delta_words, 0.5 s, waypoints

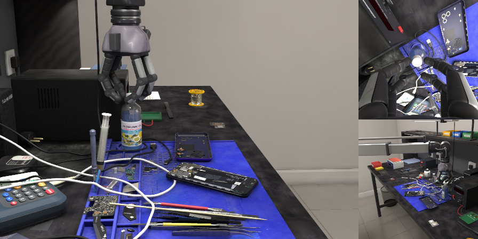R -106 185 821, 0 100 0, 92 1 -39, 24, tips 19 -21 145, 18 19 144, -18 12 142, -18 -13 142. Camera 1087, 0 27 96, 100 -1 0

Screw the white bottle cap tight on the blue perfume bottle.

R left 1 up 2 open 9t500497502i500505502m500512504r500488504
